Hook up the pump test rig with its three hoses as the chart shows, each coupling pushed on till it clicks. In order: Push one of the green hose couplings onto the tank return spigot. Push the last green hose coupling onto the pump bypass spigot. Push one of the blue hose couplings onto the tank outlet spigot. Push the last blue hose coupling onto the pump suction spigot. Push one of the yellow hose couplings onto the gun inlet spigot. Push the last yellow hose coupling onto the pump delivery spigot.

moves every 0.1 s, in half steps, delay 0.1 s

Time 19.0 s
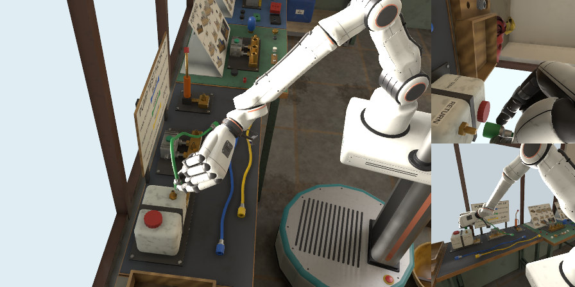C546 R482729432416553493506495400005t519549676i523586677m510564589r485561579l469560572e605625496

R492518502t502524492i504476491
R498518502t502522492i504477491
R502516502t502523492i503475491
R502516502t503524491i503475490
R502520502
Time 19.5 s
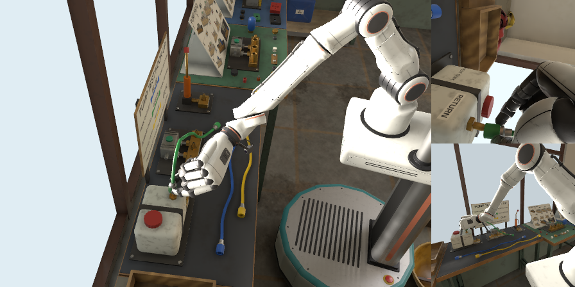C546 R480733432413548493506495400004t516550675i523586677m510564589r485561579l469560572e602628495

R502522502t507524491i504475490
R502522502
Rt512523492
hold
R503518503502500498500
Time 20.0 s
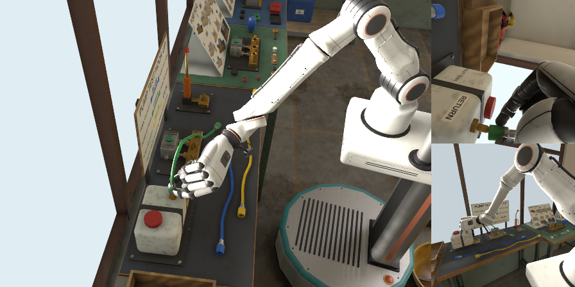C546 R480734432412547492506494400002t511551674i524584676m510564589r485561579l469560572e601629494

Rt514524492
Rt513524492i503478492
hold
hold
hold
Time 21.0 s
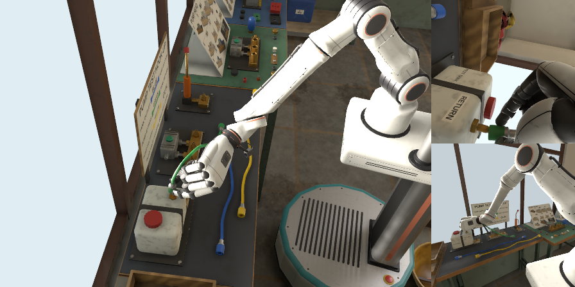C546 R480735432412547492506494400002t511551674i523585677m510564589r485561579l469560572e601629494

R500516502
R500512502
R500504502
R500494502
R500484502
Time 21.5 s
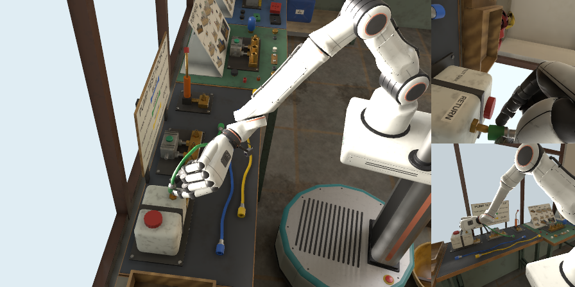C546 R480734432412548492506495400002t512551675i524585677m510564589r485561579l469560572e602629494

R502474502
R511470502t507524492i503476491
R521476502
R529486500
R531494500t504517495i502482494m500500499
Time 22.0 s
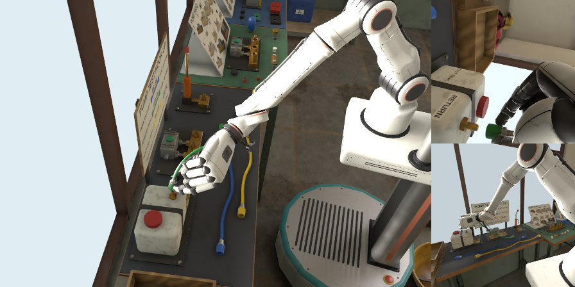C546 R482729432413548492506495400003t516551675i523585677m510564589r485561579l469560572e606625495

R522498499t503517495i502483494
R512498499t503520493i502480493
Rt506515494i502487495m499500501
Rt506516494i502486495
Rt503490504i498511504m499497517r501496515l502496513
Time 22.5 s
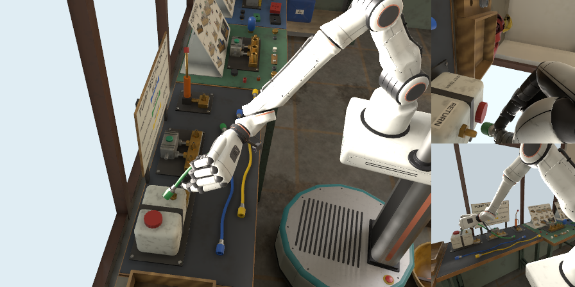C546 R486729432413548493506495400000t519560673i524575674m509564588r485561579l469560572e608624495

Rt503494504i499507504
Rt503497503i499505503l501498509
Rt500503501i500498501m500501503
Rt500505500i500496500
Rt499504500i500495500
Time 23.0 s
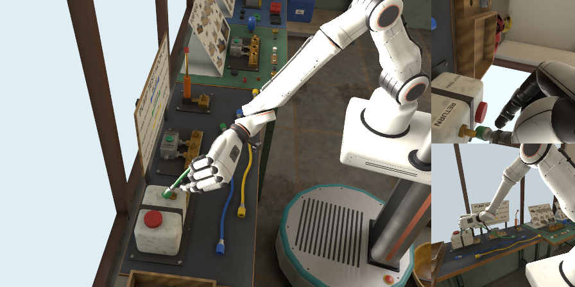C546 R486729432413548493506495400000t522557677i523581678m509562605r486557594l470556585e608624495

Rt500504500i501495500
Rt500504500i501494500
Rt500505500i501493499
Ri501492498
Rt501514495i502485495m500500498r500500498l500500498
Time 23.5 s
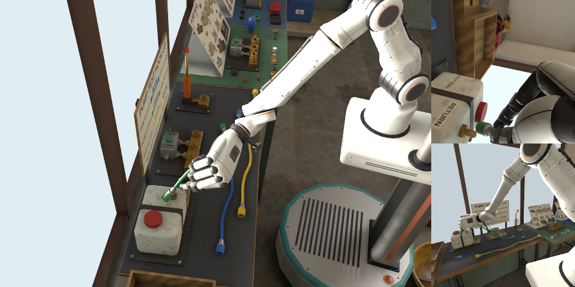C546 R486729432413548493506495400000t521559678i523576679m509562605r486557594l470556585e608624495

Rt502526490i504475490m500499495r500500496l500500496
Rt503533486i506468486r500500496l501500496
Rm500500495r500500496l501501496
Rm500500495r500500496l501501496
Rm500500496r500500496
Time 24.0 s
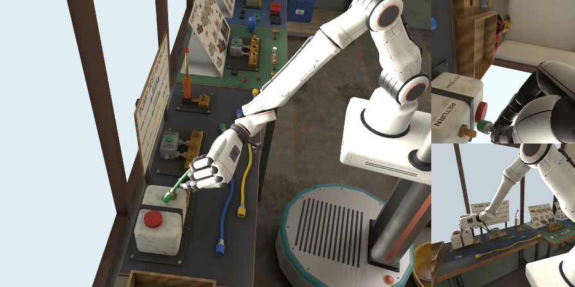C546 R486729432413548493506495400000t520560677i523574679m509561599r486557588l470556579e608624495

Rm500500496r499501496l500501497
Rm500500496r499501496l500501497
R498500502m501500496r500501496l500501497
R492502502m500501496r500501497l500501497
R482510504r500502498l500501498
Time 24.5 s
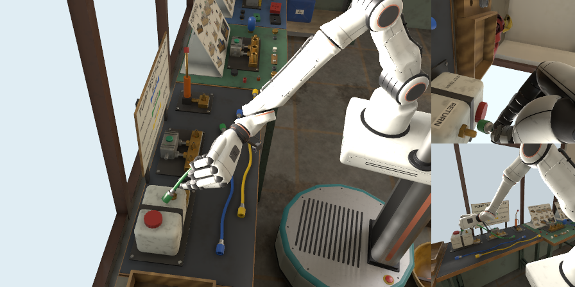C546 R485729432413548493506495400000t520560677i523574679m509561592r486558582l470558574e607624495

R477516505498500502500m500502498r499502498l500501499
R478520505
R485520505r499502499
R495518503
R500518502r500501499
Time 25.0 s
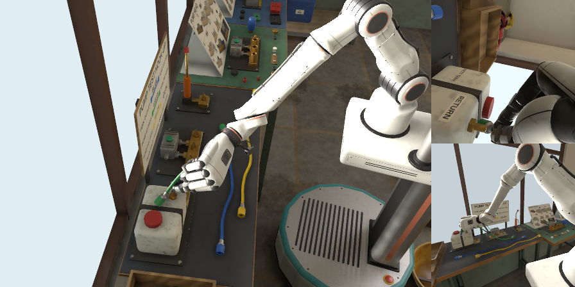C546 R479734433412548492506494400000t520560677i523574679m509564589r485561580l469559572e601629494

R502516502t504532487
R502516502
R504522501
R502526502
R503526503
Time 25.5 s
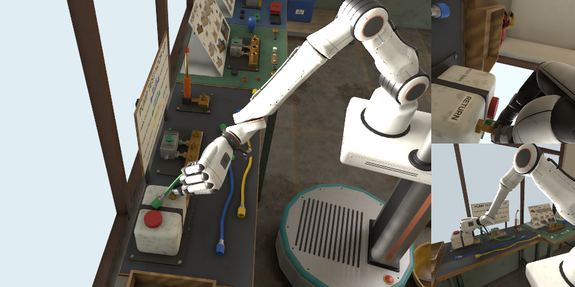C546 R480737432412546491506494400000t519560677i523575679m509564589r486561579l469559572e599631494

R501524506t505529488i506470487
R497522507t506522492i505476491m500500501r500500501
Rt507516494i503481493m500500502l501499502
Rt507511496i503485495m500499503r500499503l501499503
Rt507507498i502491497m500499505r500498504l501499504
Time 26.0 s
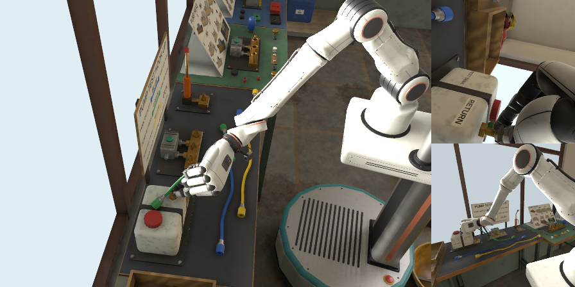C546 R481738432412546491507494400000t515562676i523574679m509564591r486561581l469559573e599631493

Rm500499506r500498505l501499504
R500500502500500500500t507509498i501491497m500499505r500499504l501499504
Rm500500504r500499503
hold
Rt506511498i501493498
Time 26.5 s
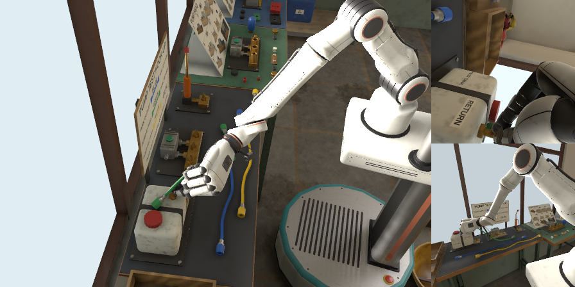C546 R481738431412546491507494400000t515560677i524571678m509562599r486558587l470557579e599631493

R497502505t507513497i502492497
R502498502500500500500t507514496i501490496m500500499
Rt507510497i501491497
Rm500499500
R500498502
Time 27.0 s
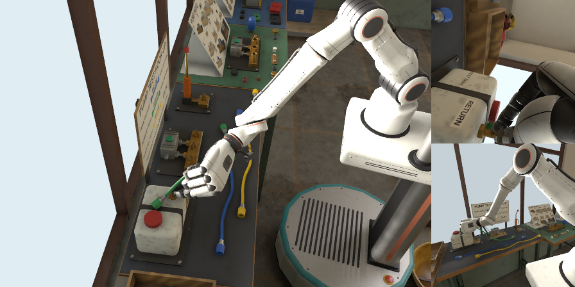C546 R481738431412546491507494400000t515561677i523574679m509562598r486558588l470557579e599631493

Rm500500501r500500501l500499501
R502498502
hold
hold
hold
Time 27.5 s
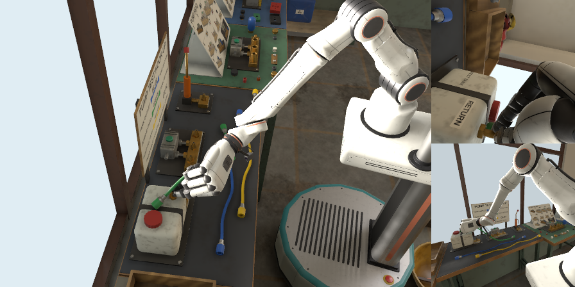C546 R481738431412546491507494400000t515560677i524574679m509562599r486558589l469556580e600631493

Rt507510498
Rt507505499i501495499m500500501r500500501l501500501
Rt507493500i499508500m500500503r500500503l501500502
Rt506480500i499512499m500500505l500500503
Rt504478500i497522501m500500505r500500503
Rt502482499i498515500r500500503l500500502
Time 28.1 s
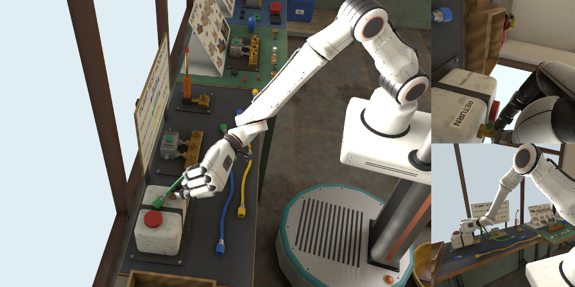C546 R481738431412546491507494400003t521548677i523582678m509562604r486558591l470556583e600631493

Rt501489499i499508500r500499502
hold
hold
hold
Rt499501500
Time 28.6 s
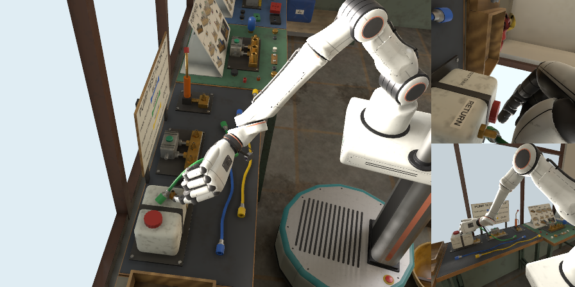C546 R481738431412546491507494400023t522533676i522594678m509562606r486557594l469556584e600631493

Rt499502501
Rt499503501
Rt499504501
Rt500503500
Rt500502500
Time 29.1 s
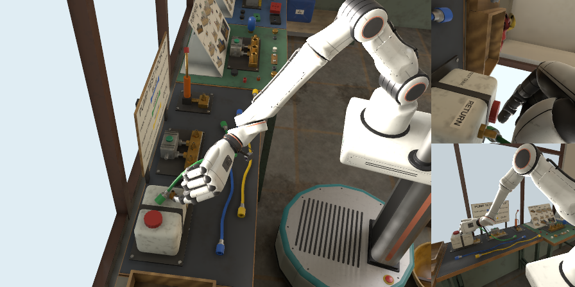C546 R481738431412546491507494400019t521537677i522594678m509562606r486557594l469556584e600631493

hold
hold
R499504504
R494514509500502502500
R488512511500504508500
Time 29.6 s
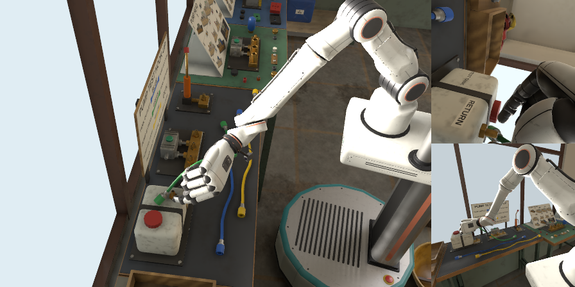C546 R479740433411545492506494400018t521538677i522594678m509562606r486557594l469556584e598632493

R487502507498502521500
R489498504500502527500
R491496504500502529500
R493496504499502523500
R497498503499502513500
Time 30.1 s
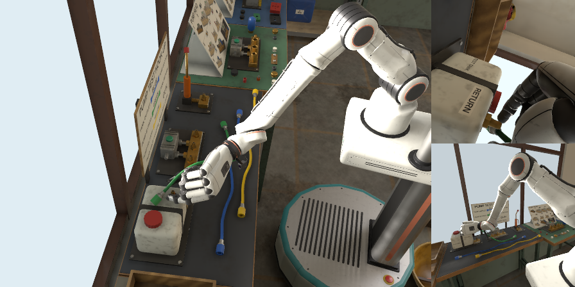C546 R476739433404527493506494400018t521538677i522594678m509562606r486557594l470556584e594637492

R498496502499500506500
hold
R502498502
hold
hold
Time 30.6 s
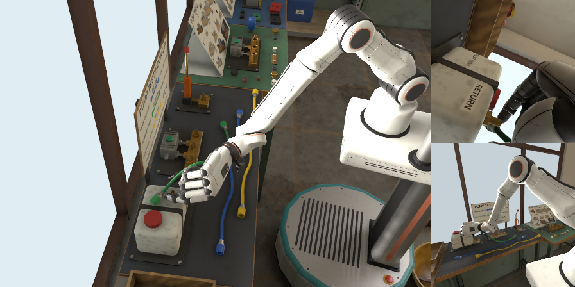C546 R475739433403524493506494400018t521538677i522594678m509562606r486557594l470556584e593638491

hold
hold
R498494500t500502500i500499500
R496490499t500506500i500495500
R494488499
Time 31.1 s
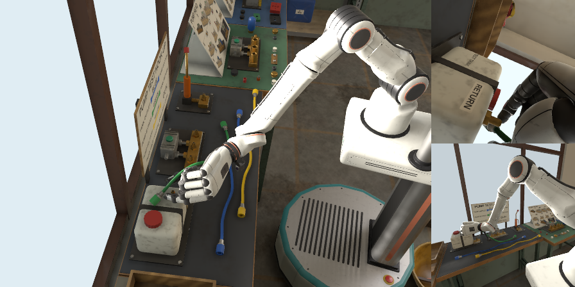C546 R474738433403524493506494400013t522542677i522591678m509562606r486557594l470556584e593638491

R496490501t500505500i500495500
Rt499505500i500494500
Rt499505500i500494500
Rt500505500i501494500
Rt500505500i501494500
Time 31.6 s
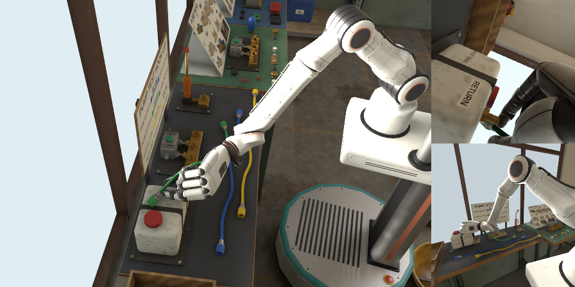C546 R474737433403524493506494400002t521549677i522583678m509562606r486557594l470556584e593638492

R502496502t500505500i501494500
Rt500505500i501494500
Rt500506499i501493499
Rt500507499i501492498
Rt500507499i501492498
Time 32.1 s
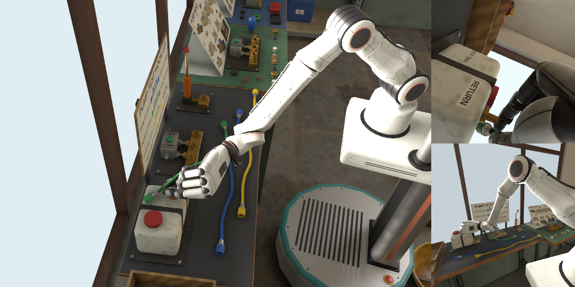C546 R474737433403524493506494400000t521554677i523578679m509562606r486557594l470556584e593638492

Rt501506498m500500499
Rt501513495i502485495m500500496r500501496l501500497
Rt502520493i503479492m500499495r500500496l501501496
Rt502521493i504479492m500500495r500500496
Rt502521493m500500495r500500496l501501496
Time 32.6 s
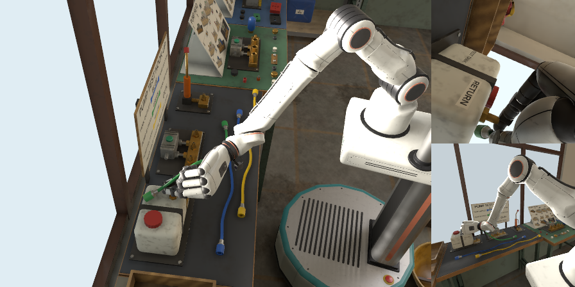C546 R474737433403524493506494400000t521555677i523576679m509562600r486557590l470557581e593638492

Rm500500496r500500496
Rt500515495i501485495m500500496r500501496l500501497
R502498502t500518494i501482493m500500496r500501496l500501497
R502496502t500516495i501483494m500500496r499501496l500501497
R502492502t500511497i501489497m500500496r499501496l500501497
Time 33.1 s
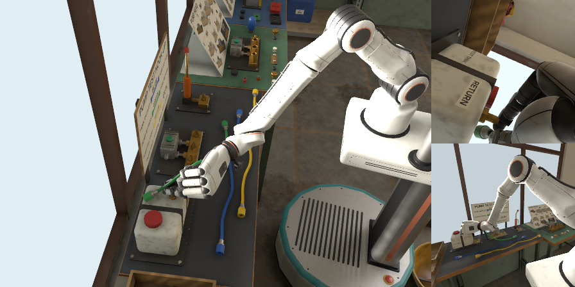C546 R474737433403524493506494400000t521555677i523576679m509562593r486558583l470558575e593638492

R502484502m500501496l500501497
R504474501r500502498l500501498
R506466501t501513496i502488496m500502498
R510462500r500502499
R514462499i502488496
